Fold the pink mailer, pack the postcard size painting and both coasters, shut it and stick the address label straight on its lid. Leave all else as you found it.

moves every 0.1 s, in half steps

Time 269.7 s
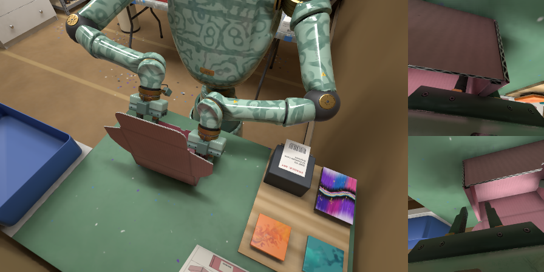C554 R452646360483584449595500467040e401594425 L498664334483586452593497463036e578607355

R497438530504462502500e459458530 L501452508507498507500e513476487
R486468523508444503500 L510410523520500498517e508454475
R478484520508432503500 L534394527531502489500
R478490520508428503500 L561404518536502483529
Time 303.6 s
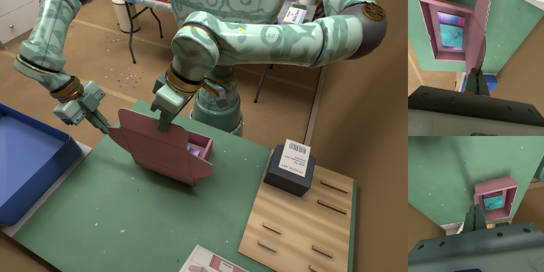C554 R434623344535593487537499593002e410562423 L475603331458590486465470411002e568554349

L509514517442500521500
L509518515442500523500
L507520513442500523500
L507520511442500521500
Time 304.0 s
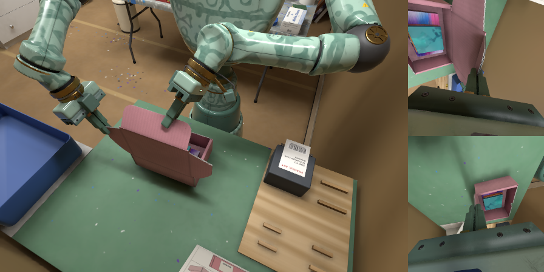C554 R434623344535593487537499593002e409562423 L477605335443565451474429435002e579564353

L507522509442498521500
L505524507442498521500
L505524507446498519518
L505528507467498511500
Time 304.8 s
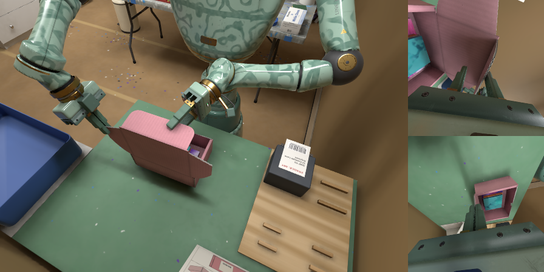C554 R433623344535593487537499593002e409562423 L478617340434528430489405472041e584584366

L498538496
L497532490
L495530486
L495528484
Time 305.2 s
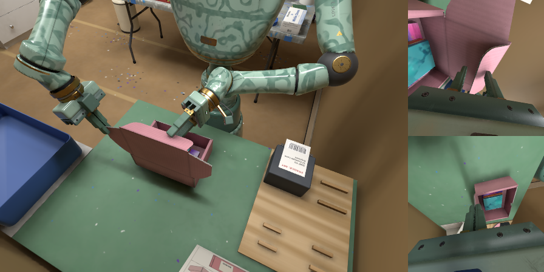C554 R433623344535593487537499593002e409562423 L478623338434528430489405472041e582586367

L493524483
L497516488
L502506500
L515490532506498497500e512496499
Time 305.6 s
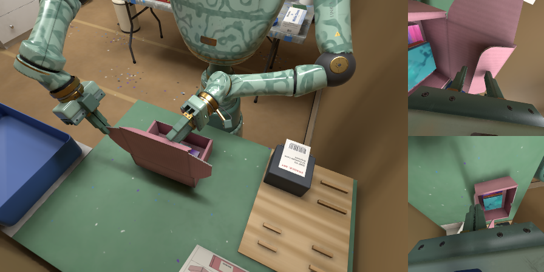C554 R433623344535593487537499593002e409562423 L478624337435529430489405471041e581586367

L529474559515498493500
L544460564529496487500
L560452550544492478500
L576448507555484471500e539448471
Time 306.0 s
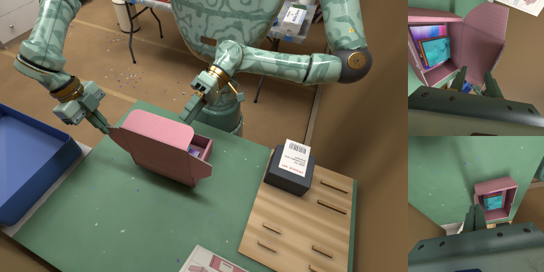C554 R433623344535593487537499593002e409562423 L488615349442552437481417448041e589583367

L587446466559480467500e536420457
L588454438565482466500
L579466425571488466500
L552486416572500476500
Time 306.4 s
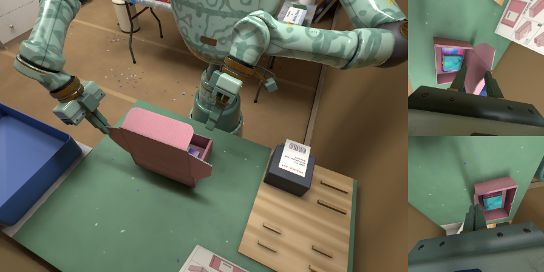C554 R433623344535593487537499593002e409562423 L505607335465587467473456414041e597565358

L522506408569510488500
L506518410563512496500
L499518420556512499500
L499514444540510502500
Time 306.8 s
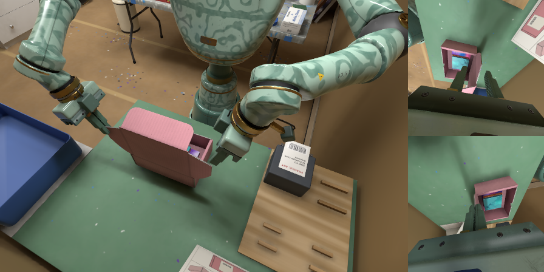C554 R433623344535593488537498593002e409562423 L507611317466593511464498407041e587559353

L500508474520506502500
hold
hold
hold
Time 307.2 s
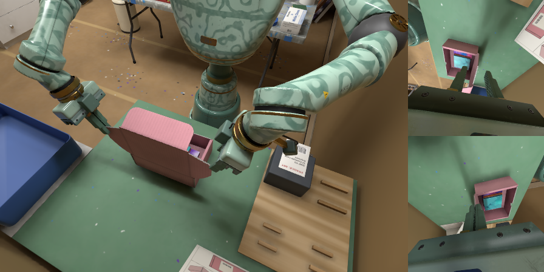C554 R433623344535593487537499593002e409562423 L507612316465592516462502407041e583559352

L500500500
hold
hold
L488524501
L478550500
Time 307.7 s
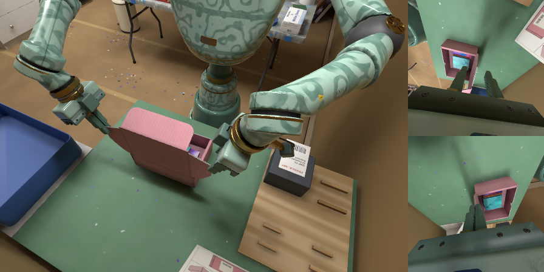C554 R433623344535593487537499593002e409562423 L506615316466593516462502407041e582560352

L476560504
L479550506498500500460
L487530507
L498510502
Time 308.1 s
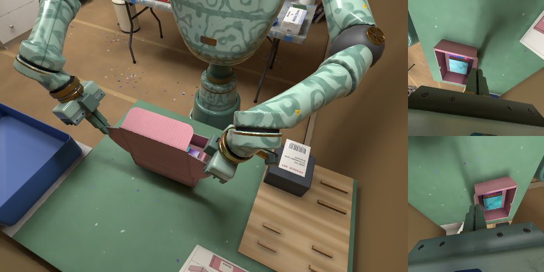C554 R433623344535593487537499593002e409562423 L502624316466593515462502407002e577565353

hold
R502504502502502500500 L500502502500498500500
R503502506500514500500 L501502508498488500500
R507500513498528502500 L503504514498472502500
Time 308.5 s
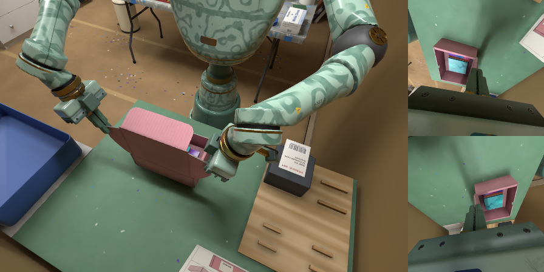C554 R434623345534593484543499590002e408562424 L502624317465593513468501405002e578565353

R512500521496544502500 L506504523496456502500
R518500528496556502500 L505504529496444504500
R524500528496564500500 L503506532496436504500
R528502527496568500500 L501506534496430504500
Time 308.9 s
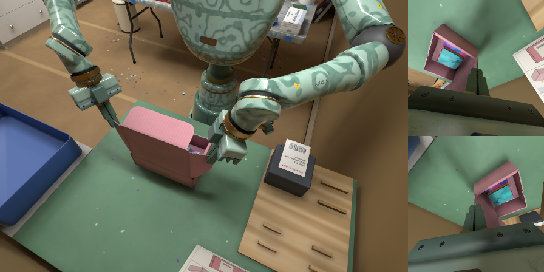C554 R438623351522592467577504564002e400563435 L503624323461592493510497401002e589566356

R530502523496568500500 L497506536495430506500
R532504519496570498500 L493506533495430506500
R533506515494570497500 L489506531497430506500
R535506511494568495500 L487506529497430508500
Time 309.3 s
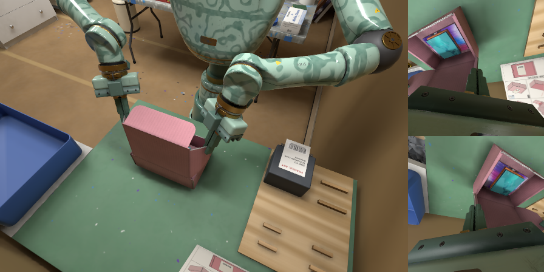C554 R444624354503589455599505516002e399565437 L501625330466590471559496419002e591569358

R535506507494568495500 L484506527497430508500
R534506503494568495500 L482506524497430510500
R530504499494562495500e539522463 L482506520497436510500
R526504498494554495500e539518467 L483506514497446508500
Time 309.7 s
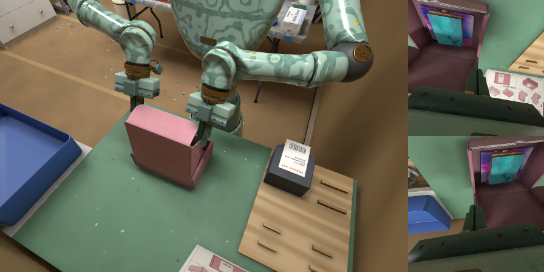C554 R451625355483587453595501468002e407571431 L497626335479587455590500457002e582576360

R518506500492536497500e528516482 L489506509493464507500
R510508503488518501500 L497508508487482507500
R505512507484506505500 L503512508483492509500
R501514506481502506500 L503514506479498508500
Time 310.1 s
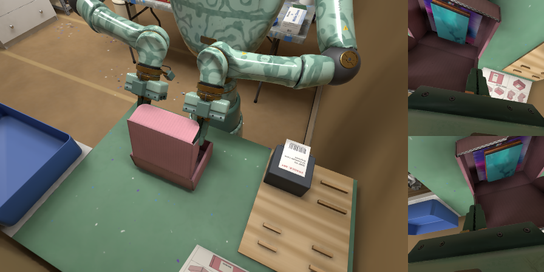C554 R453627355475580446590499457002e411575430 L496628337479581445595502468002e579581363

R499518506479500508500 L504516502477498508500
R500520504477500508500 L504518500475498510500
R500522502475502510500 L502520498473498510500
R500522500475502508500 L502520498473498510500
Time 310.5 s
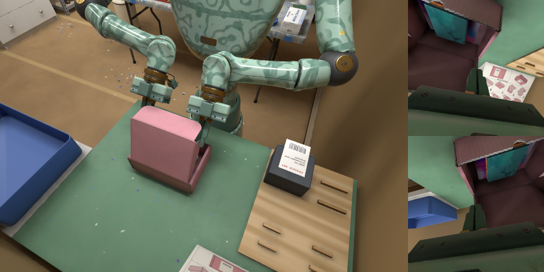C554 R454631356469567432590498457002e412580434 L496632338473568431594504467002e582585367

R498524500475502508500e509520513 L502522496473498510500
R498524500475500508500 L502522496473498510500
R498524500475500510500 L502522496473496510500
R498524500475500508500 L500520496473496510500
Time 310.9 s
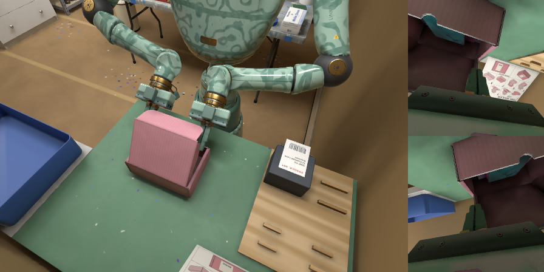C554 R453635355465550421591497458002e415585437 L496637338469551420594505467002e583590371

R498522500477500506500 L502520496477498508500
R500518502484500505514 L502516496481498506500
R500510502490500503500
R500504502
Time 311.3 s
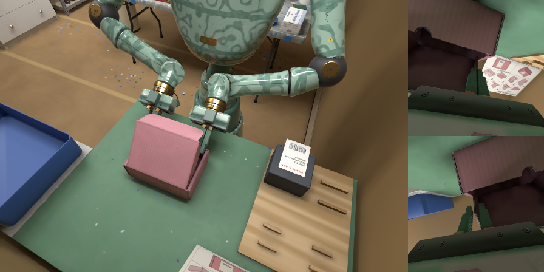C554 R453638355463540416591496458016e418589439 L496639337467542415594505466002e582592374

L500500500
R501500506
R513492531e495504512
R519482558502500498493e486506527
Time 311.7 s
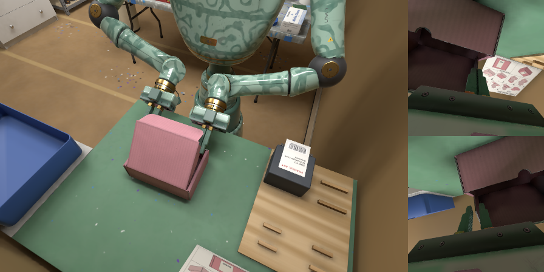C554 R455638360464541416591495458011e417589440 L496639337467542415594505466002e582593374

R490464561507492495500e448480539
R456442546509484489492e412440542
R455412504507472487500e401402525
R477394464503462486500e417386505
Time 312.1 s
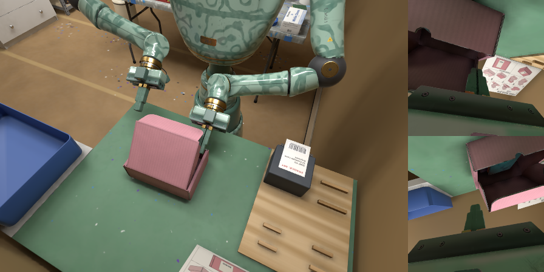C554 R448623365480547414596490473000e402578447 L496639337468542415594505467002e582593374

R516416433497460488500e456410478 L500498500498500502500
R548452418493462487500e494448457
R571490408491466487500e524484440
R581512407491470487500e544508434
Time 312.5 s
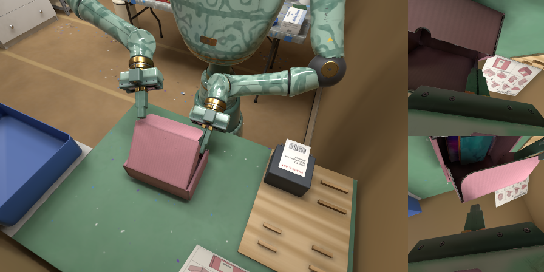C554 R460616348508544410598480499000e399566439 L496639337468541415594505467002e582593374

R568524434493478491500e543520452
R545528466494486495500e533522473
R523520488e517516489
R508506497
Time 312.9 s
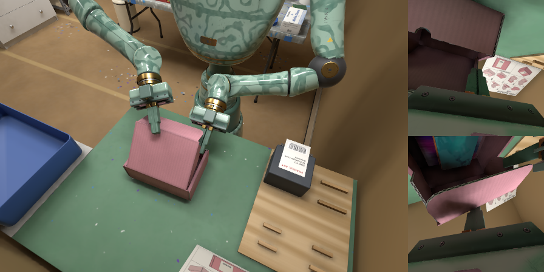C554 R468620341517541410597477508000e406570432 L496640337468541415594505467002e582593374

R504500500500500498500
hold
hold
R500506496 L500498500498500500514
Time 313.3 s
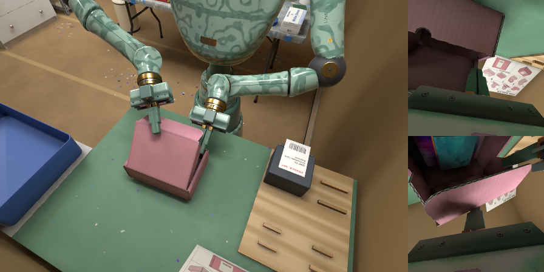C554 R468620340517540410597477508000e406570432 L496640337468541415594505467002e582593374

R503512492 L501496506
R503512494 L513492531e511504507
R500510498 L528486551502502500493e529504513
L551470531506508501500e565476494
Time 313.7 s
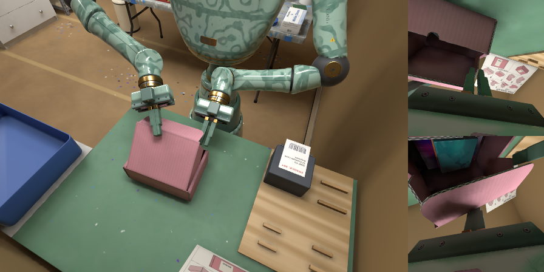C554 R469622340518540410597476508000e407571431 L500637344466542416594505465008e585593375

L564452502512518503492
L540428500511540509500
L502410518509560515500
L450432540510568523500e549416466
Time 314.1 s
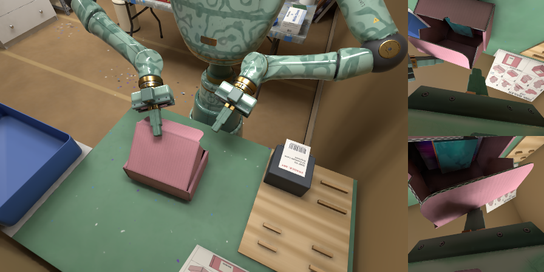C554 R469622340517541410597477508000e407571431 L506621346438544434577516438000e605576368

L411470548510564527500e497460472
L402492543510554523500
L419502535509542517500
L454502520505524511500
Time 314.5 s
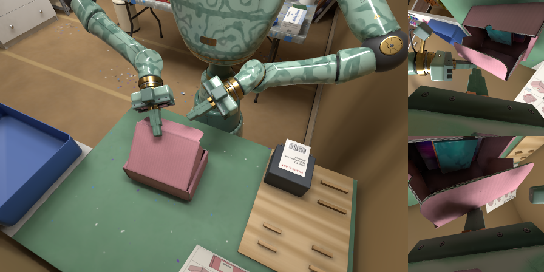C554 R469622340518541410597476508000e407571431 L488620355414535463548531418000e601572364

L485502509502510504500
L498500502
hold
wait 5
L498498498
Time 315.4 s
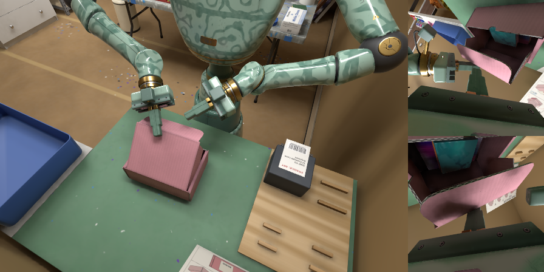C554 R469622340517541410597477508000e407571431 L487620355413535465546531417000e601573364

hold
hold
hold
R498500498500498500500 L492524501500498500500
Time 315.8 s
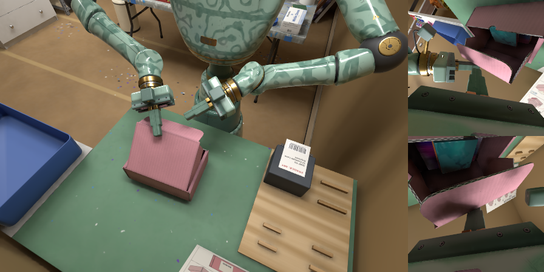C554 R469622340518541410597477508000e407571431 L487620355413535465546531417000e601572364

L484548501500496500500
R500506502500498500500 L486558495e477536514
R501512506 L493554489e481528512
R503518510 L493552485e483526512
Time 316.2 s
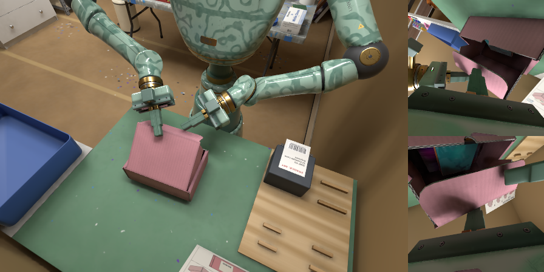C554 R469624341519541411597476510000e407572432 L484632354413535464547531417000e596580366

R503518512 L494550481e483526512
R505520512 L492544477e483522511
R503520510 L492534475e481518508
R505522512 L494524481500498500500e485512507
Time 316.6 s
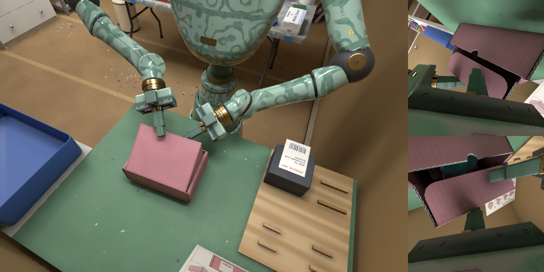C554 R470628343519541411597476510000e408575433 L482641349413535464547531417000e592584369

R505522514 L497514492
R505522512 L500506500
R505520512 L502500504
R505520511 L507498515
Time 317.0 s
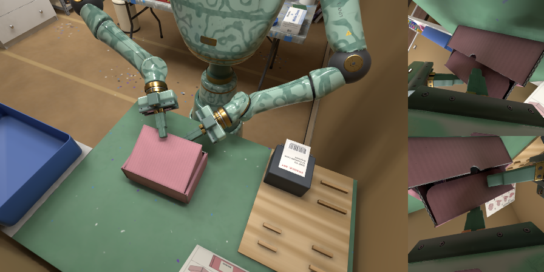C554 R471632345519540410597476510000e409578435 L482643350414535464547532418000e592586370

R503518510 L510498523
L507498517
R502504504 L501498506
hold
hold
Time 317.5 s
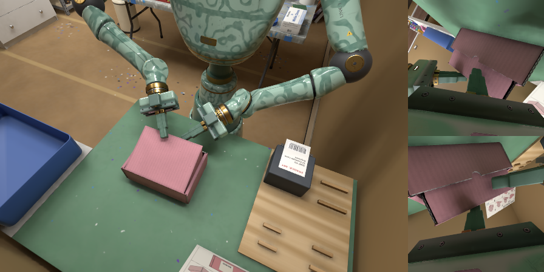C554 R471633346519540410597476510000e410579436 L484643352414534463548531418000e593586371

hold
hold
L502500502
hold
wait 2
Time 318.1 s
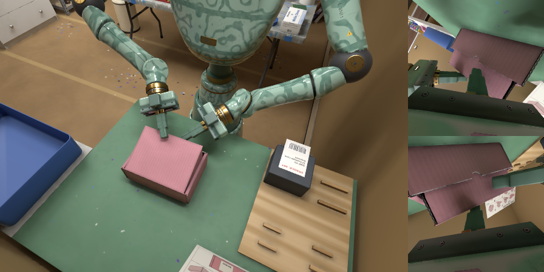C554 R471633346519540410597476510000e410579436 L484643353414534463547531418000e593586371

R502508502500502500500 L526490518500502500500
R505516507502504500500 L551480533500504500500
R507520509510504497500 L557478535500504500500e554476505
R505520509521502492500e498482482 L545480530
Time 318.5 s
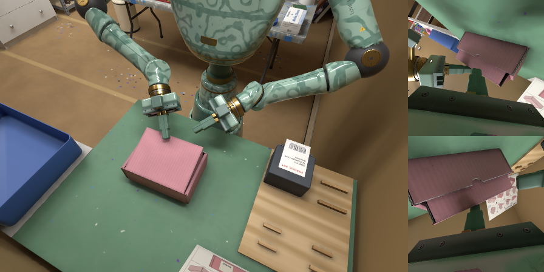C554 R472637348517544412596474506000e411581436 L493639359413535465546531417000e602583372

R501522506523500490500 L523488516
R500522504523500490500 L507496507
R501524506523500490500
R503524506521500492500
